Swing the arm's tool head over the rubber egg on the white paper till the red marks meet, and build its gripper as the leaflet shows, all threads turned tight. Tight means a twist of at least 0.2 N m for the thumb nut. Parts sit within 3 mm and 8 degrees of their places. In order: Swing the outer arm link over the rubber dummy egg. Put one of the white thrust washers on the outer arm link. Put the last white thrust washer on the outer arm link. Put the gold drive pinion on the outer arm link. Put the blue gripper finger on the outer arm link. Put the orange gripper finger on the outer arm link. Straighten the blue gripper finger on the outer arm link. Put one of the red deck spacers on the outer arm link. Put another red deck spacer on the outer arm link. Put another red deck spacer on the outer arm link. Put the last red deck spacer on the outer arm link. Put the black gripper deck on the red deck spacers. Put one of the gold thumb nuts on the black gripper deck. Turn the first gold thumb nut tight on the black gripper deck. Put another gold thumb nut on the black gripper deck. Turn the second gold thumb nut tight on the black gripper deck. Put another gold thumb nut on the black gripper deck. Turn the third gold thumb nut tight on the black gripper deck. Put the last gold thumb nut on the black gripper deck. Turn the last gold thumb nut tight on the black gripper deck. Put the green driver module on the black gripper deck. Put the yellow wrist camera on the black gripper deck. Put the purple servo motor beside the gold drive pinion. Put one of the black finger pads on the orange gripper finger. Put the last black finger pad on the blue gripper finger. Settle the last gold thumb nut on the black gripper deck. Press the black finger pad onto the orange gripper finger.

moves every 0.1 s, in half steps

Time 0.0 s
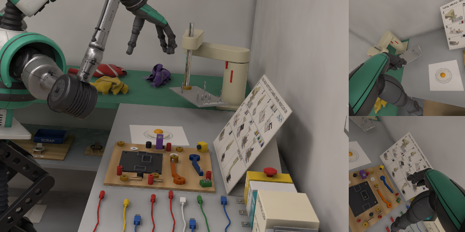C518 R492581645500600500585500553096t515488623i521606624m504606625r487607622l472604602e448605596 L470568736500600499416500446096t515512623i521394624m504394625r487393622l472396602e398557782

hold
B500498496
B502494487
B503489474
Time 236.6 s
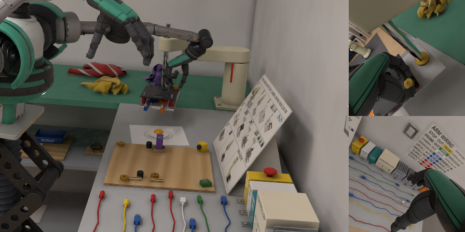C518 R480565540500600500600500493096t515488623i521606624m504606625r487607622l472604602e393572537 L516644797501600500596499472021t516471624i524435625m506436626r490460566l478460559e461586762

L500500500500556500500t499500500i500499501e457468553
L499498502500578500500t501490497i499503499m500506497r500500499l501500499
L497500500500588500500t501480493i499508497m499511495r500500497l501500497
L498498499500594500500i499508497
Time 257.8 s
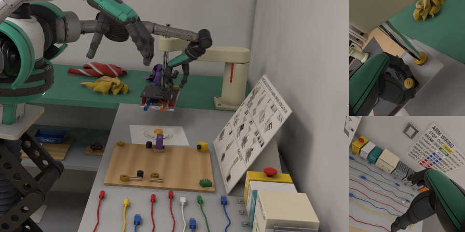C518 R480565540500600500600500493096t515488623i521606624m504606625r487607622l472604602e393572537 L516644796501600500595499470025t515473624i524433625m506434625r490460566l478461559e459585764

L499502502t500497500i500503500m500504500
L499500502500498500500t500497500i500503500
L499500502500504500500t500497500i500503500m500499500
L500500503500528500500t500497499i499500500m500502499
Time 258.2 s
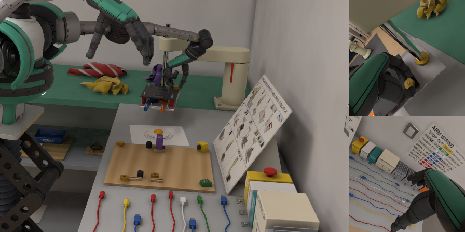C518 R480565540500600500600500493096t515488623i521606624m504606625r487607622l472604602e393572537 L516644796501600500595499469020t515471624i524436625m507436625r490460566l478461560e461586762

L500500503500556500500t501486496i499504499m499507497r500500498l501500498
L499500502500578500500t502478492i499509497m499513495r500500497
L497500500501590498500t501478492l501499497
L497500500501594498500i499507498m500513495r500500497e429476561
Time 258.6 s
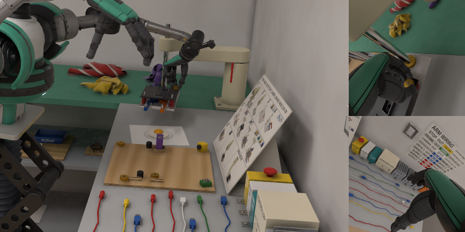C518 R480565540500600500600500493096t515488623i521606624m504606625r487607622l472604602e393572537 L516644796502600500563499422014t518467623i523441623m506437625r490460563l479461557e450581774

L497500500500594500500t498480493i499504499m500512495r500500497l501499497
L496500502502594501500t497482494i499503499
L496500502502594501500t497484495i500502499m500510496r500500497l500500498
L496504502502586501500t498490497i500501500m500508497l500500498
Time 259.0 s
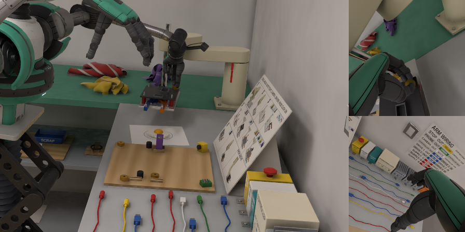C518 R480565540500600500600500493096t515488623i521606624m504606625r487607622l472604602e393572537 L516643796501600500499500400009t519464623i523442623m506438625r490460560l479460554e434580785

L496506505500570500500t498490497i500501500
L496506505500544500500t497495498i500498501m500504498r500500501l501500500
L498506506500518500500t496505501i501492502m500497500r500499503l500500503
L499504504t495512501i501488502m500492500r500501504l500501504
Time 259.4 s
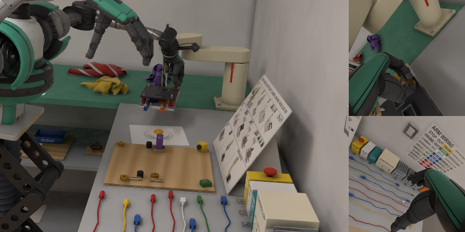C518 R480565540500600500600500493096t515488623i521606624m504606625r487607622l472604602e393572537 L516643796502600500472500404012t519465623i523438625m506437624r490460561l479460555e425583789

L499502504500492503500t495514502i501489502m500491501
L497502503500468503500t495514502r500501503
L500502503500444500500t497509501i500498500l500500502
L502500501500422500500t500501500e567480468
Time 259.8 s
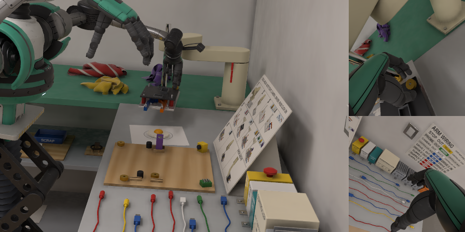C518 R480564541500600500600500493096t515488623i521606624m504606625r487607622l472604602e393572537 L516644797501600499501499400036t514480625i524430626m506429625r490461565l479461558e430582787

L502498501500410500500r500499501l500500502
L502496501500406500500t501497500r500499501
L500500500499404502500
L500500500499404502500
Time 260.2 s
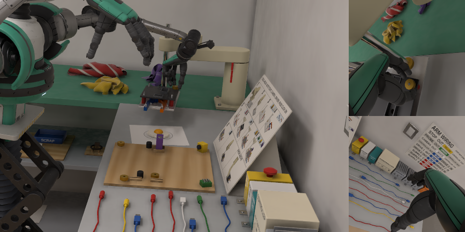C518 R480565540500600500600500493096t515488623i521606624m504606625r487607622l472604602e393572537 L516643797502600499565499424033t515477625i524430625m506429625r490460566l478461559e446580777

L500500500500408500500
L500498500500416500500
L499498502500430500500
L499500502500460500500
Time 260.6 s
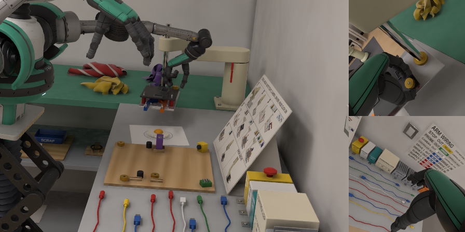C518 R480565540500600500600500493096t515488623i521606624m504606625r487607622l472604602e393572537 L516643796502600500596498470033t515477625i524430625m506429625r490460566l478461559e459585764

L499500502500486500500
hold
hold
Lt500496500i500503500m500503500
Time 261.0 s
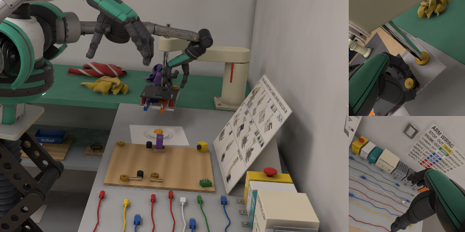C518 R480565540500600500600500493096t515488623i521606624m504606625r487607622l472604602e393572537 L516643796502600500596498473033t515477625i524430625m506429625r490460566l478461559e461586762

L499502502t500494500i500505500m500505500
Li500505500m500505500
Lt500495500i500505500m500505500
L500500500t501496499i500502499m500502499
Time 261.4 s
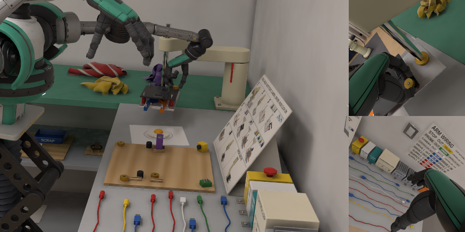C518 R480565540500600500600500493096t515488623i521606624m504606625r487607622l472604602e393572537 L516644797502600500596498473021t515472625i524436625m506435626r490460566l478461559e461586762

L500500500500504500500t501487496i499505498m500505497r500500498l501500498
L500500500502528501500t502480493i499508497m500508496r500500497
L499498502502556501500t502480493m500509496l501500497
L497498503500578500500t501479493i499507498m500511496r500500497e445464561
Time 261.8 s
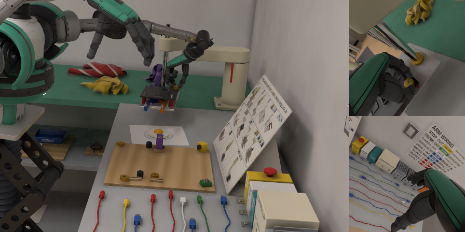C518 R481565540500600500600500493096t515488623i521606624m504606625r487607622l472604602e393572537 L516644796501600500585499447015t517468623i523440624m506436624r491460563l479461557e456584767

L496500502500590500500r500500497l501500497
L494500500500594500500t499480493i499506498m500511496
L496504502500596500500t497487496i500503500m500507498r500500497l500500498
L496506502500596503500t499487495i500502500l500500498
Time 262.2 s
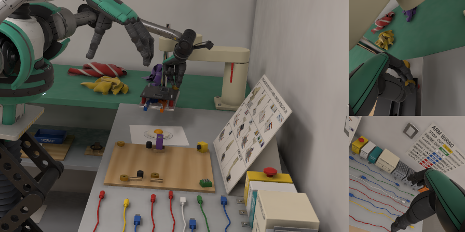C518 R480565540500600500600500493096t515488623i521606624m504606625r487607622l472604602e393572537 L516643796502600500532499405008t518464623i523444623m507438624r491460560l479461554e442579780

L496506502500594503500t499489496i500501500m499506498r499500497l500500498
L496506502502586501500t498493497i500499500m499504498r499499498l500499498
L495506503500572500500t498495498i500498501m500503499
L496506505500544500500t497499499i500495501m500500499r500499501l500500501
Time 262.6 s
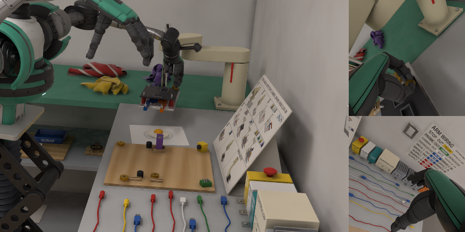C518 R480565540500600500600500493096t515488623i521606624m504606625r487607622l472604602e393572537 L516643796502600500476500403008t519464623i523443623m506438624r490460557l479460552e427582788

L496506505500518500500t496507501i501490502m500495501r500499504
L497504503t496512502i501487502m500492501r500501505l500501504
L499502504500492503500t496514502i501489502m500492501r500500503l500501504
L499502504499468502500t497513502r500500502
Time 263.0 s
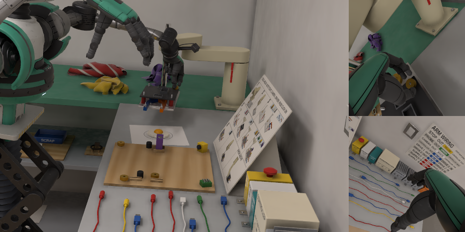C518 R480565540500600500600500494096t515488623i521606624m504606625r487607622l472604602e393572537 L516643797501600500477500403030t516475624i524430625m506430625r490460562l478461556e425583789

L500500503500444500500r500500502
L502498501500422500500t500501500l501500502e571478466
L500498500500410500500t500498500r500500502
L500498500500406500500r500500502
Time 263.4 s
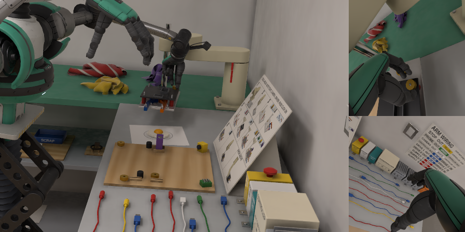C518 R480565540500600500600500493096t515488623i521606624m504606625r487607622l472604602e393571537 L516643797502600500534499406034t515478625i524429626m506429625r490460564l479461558e438580782

L500500500499404502500r500500502l500500501
L502498501499404502500
L500500500499408502500
L500500500499418502500
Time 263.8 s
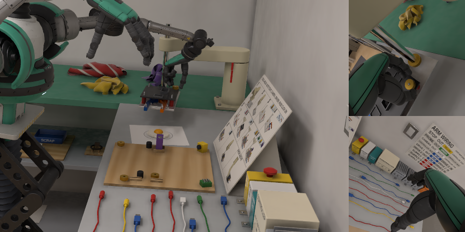C518 R480565540500600500600500493096t515488623i521606624m504606625r487607622l472604602e393572537 L516643796501600499586499449033t515477625i524429626m506429625r490460566l479461559e453582771

L500498500500430500500
L500498500500458500500
hold
hold
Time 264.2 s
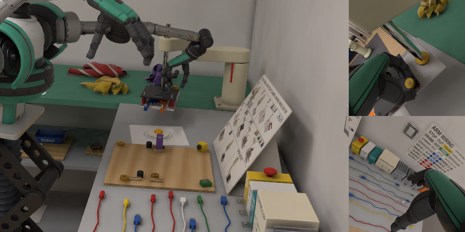C518 R480565540500600500600500493096t515488623i521606624m504606625r487607622l472604602e393572537 L516643796501600499596499472033t515477625i524429626m506429625r490460566l479461559e461586761

hold
hold
L500502503
L500504500t500495500i500504500m500502501
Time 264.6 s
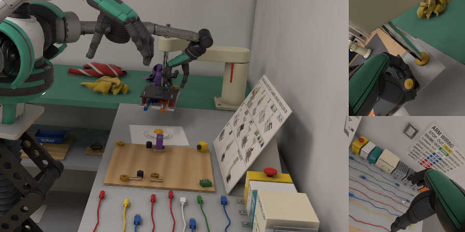C518 R480565540500600500600500493096t515488623i521606624m504606625r487607622l472604602e393572537 L516643797501600499596499472033t515477625i524429626m506429625r490460566l479461559e461586761

L500504500t500490500i500509500m500508501
Lt500488500i500512500m500512500
Lt500494499i500506499m500506499
hold
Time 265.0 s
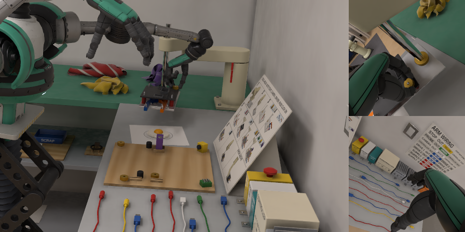C518 R480565540500600500600500493096t515488623i521606624m504606625r487607622l472604602e393572537 L516644797501600499596499472018t515471625i524439625m506436626r490460566l479461559e461587761

Lt501486495i499504498m500506497r500500499l500499499
Lt502476492i498509497m500511495r500500497l501499498
Lt502480494i498508498m500510496l501499497
L498498499500502500500t501479493i498508498m499511496r500500497
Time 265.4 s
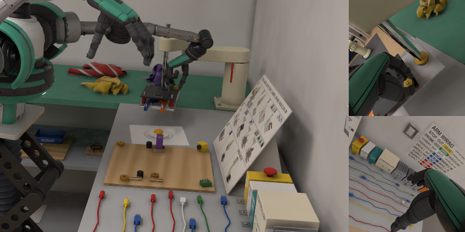C518 R480565540500600500600500493096t515488623i521606624m504606625r487607622l472604602e393572537 L516644797501600499596499472015t516468624i524441625m506436626r490460563l479460557e461587761

L498498499500512500500t501477491i498509497m499513495r500500497l500500498
L497498500500524500500r500500497l500500498
L497498500500532500500t501474490i498510496m500514494r500500497l500500498
L497498500500538500500t501472488i498511495m500515493r500500497l500499498
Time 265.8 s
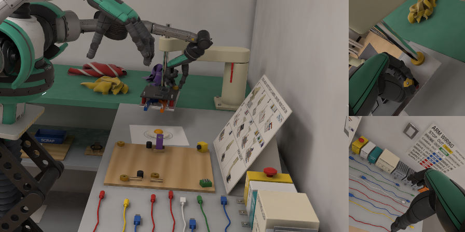C518 R481565540500600500600500493096t515488623i521606624m504606625r487607622l472604602e393572537 L516644797501600499589499455014t517468624i523442625m506437625r490460560l479460554e457584766

L497498500500540500500t501470487i498512495l500499498e470478532
L497498500500542500500i498511496r500499498l500499498
L496498499500542500500t499471488r500499498l500499498
L496498499500542500500
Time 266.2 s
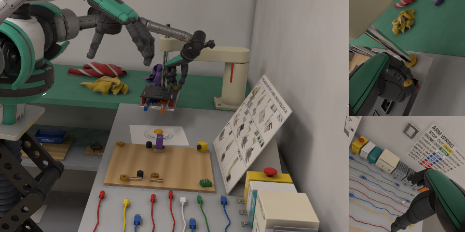C518 R481565540500600500600500493096t515488623i521606624m504606625r487607622l472604602e393572537 L516644796501600499572499430013t518467624i523442624m506437625r490459557l478459552e451581772

L496498499500540500500
L496498499500540500500t498473489i499510496m500514494r499499499
L494498500500542500500
L494498500500542500500t497474489i499509496m500513494r499499499
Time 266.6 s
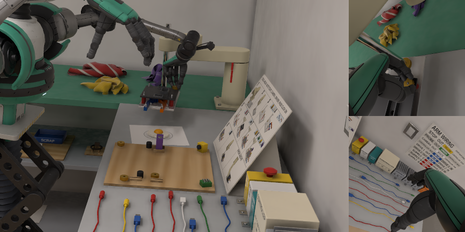C518 R481565540500600500600500493096t515488623i521606624m504606625r487607622l472604602e393572537 L516644796501600499548499412013t518468624i524443624m506437625r490458556l478459551e445580777

L496498502503542500500
L496498502503542500500t496475490i498507497r500498499
L496498502500540500500
L496498502500540500500
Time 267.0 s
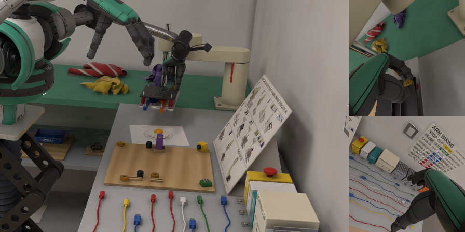C518 R481565540500600500600500493096t515488623i521606624m504606625r487607622l472604602e393572537 L517644796501600500520499402013t516467624i524443624m506437625r490457556l478459551e438580782

L496498502500542500500
L496498502500542500500
L496498502500542500500t498474489i498508497m499515493
L496498502500540500500
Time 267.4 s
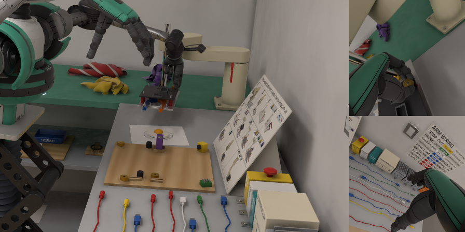C518 R480565540500600500600500493096t515488623i521606624m504606625r487607622l472604602e393572537 L516644796501600500490500400013t515467624i524443624m506436626r490457556l478459551e431581786

L496496502501536498500
L496496502501530498500
L497498503500518500500
hold
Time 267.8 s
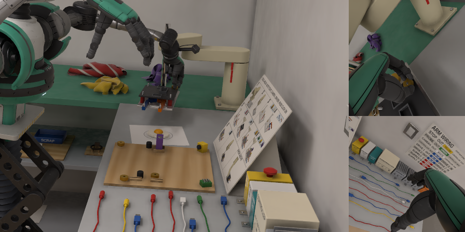C518 R480565540500600500600500493096t515488623i521606624m504606625r487607622l472604602e393572537 L516644796501600500473500404013t515467624i523443624m505436626r490457556l478459551e425583788

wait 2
Lt499486496i499504499m500508497
Lt501500500i500499500m500501500
Lt500501500m500499500
Lt500501500i500498500m500498500
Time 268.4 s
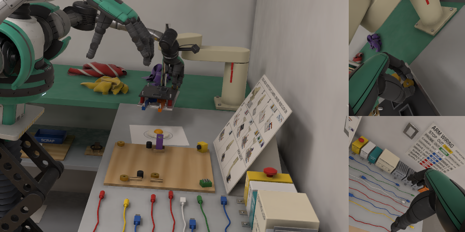C518 R480565540500600500600500493096t515488623i521606624m504606625r487607622l472604602e393572537 L516644796501600500473500404017t515470625i524442624m505435626r490457556l478459551e425583789

Lt500501500i500498500m500498500
Lt500502500i500497500m500497500
Lt500508499i500490500m500494499r500502504l500501502
Lt499508499i500488500m501496499r500501503l501502505
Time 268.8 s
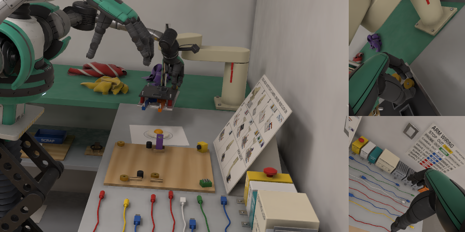C518 R480565540500600500600500493096t515488623i521606624m504606625r487607622l472604602e393572537 L516644797501600500473500404027t515474624i524435624m505430625r490458557l478459552e425583789

Lt500505500i500492501r500502507l500501504
Lr500500504
Lr500500504l500500502
Lt500499500r500500502
Lr500500502
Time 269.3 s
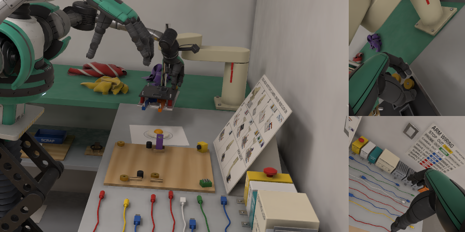C518 R480565540500600500600500493096t515488623i521606624m504606625r487607622l472604602e393572537 L516644797501600500473500404033t515477624i524429625m506429625r490459564l478460557e425583789

Lr500500502l500500502
Lr500500502
L497498500r500501501
L496496502r500501501l501500501
L495496503500486500500
L497500503500458500500e534484487
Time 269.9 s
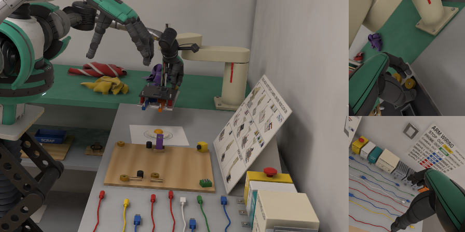C518 R480565540500600500600500493096t515488623i521606624m504606625r487607622l472604602e393572537 L515643797501600500477500403033t515477624i524429625m506429625r490459566l479460559e425583789

L500500500500432500500l500501501
L502498501500416500500
L500500500500408500500e580484456
L500500500500404500500
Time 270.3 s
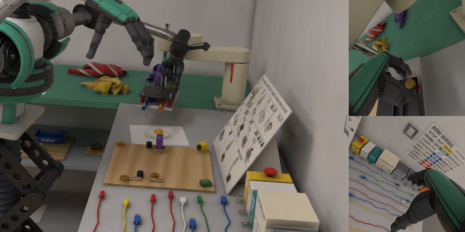C518 R480565540500600500600500493096t515488623i521606624m504606625r487607622l472604602e393572537 L515644797502600500533499406033t515477624i524429625m506429625r490460566l478461560e439579782

L502498501500402500500
L500500500499404502500
L500500500499410502500
L500500500500422500500
